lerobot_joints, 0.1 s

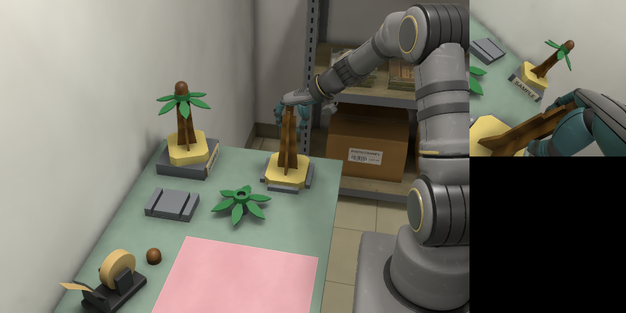R joints 74 33 10 99 60 34 -102, 362 -404 899, 13 -5 -99, 97 -21 14, 30, tips 13 17 104, 18 59 105, 4 58 105. Torso joints 530. Base. Camera 205 639 1586, 22 -78 -59, -97 -25 -3
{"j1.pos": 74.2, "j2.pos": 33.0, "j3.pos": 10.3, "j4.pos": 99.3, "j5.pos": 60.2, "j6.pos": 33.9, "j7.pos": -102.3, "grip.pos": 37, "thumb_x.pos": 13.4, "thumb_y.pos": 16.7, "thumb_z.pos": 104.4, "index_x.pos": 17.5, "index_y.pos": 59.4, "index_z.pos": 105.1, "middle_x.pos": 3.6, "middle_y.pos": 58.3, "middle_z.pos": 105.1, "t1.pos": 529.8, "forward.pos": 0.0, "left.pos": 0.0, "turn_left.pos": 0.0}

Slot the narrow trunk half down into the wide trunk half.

{"j1.pos": 74.3, "j2.pos": 33.8, "j3.pos": 10.5, "j4.pos": 99.2, "j5.pos": 60.5, "j6.pos": 33.5, "j7.pos": -103.0, "grip.pos": 18, "thumb_x.pos": 13.3, "thumb_y.pos": 20.9, "thumb_z.pos": 104.6, "index_x.pos": 17.4, "index_y.pos": 56.6, "index_z.pos": 104.6, "middle_x.pos": 3.6, "middle_y.pos": 58.4, "middle_z.pos": 105.1, "t1.pos": 529.3, "forward.pos": 0.0, "left.pos": 0.0, "turn_left.pos": 0.0}
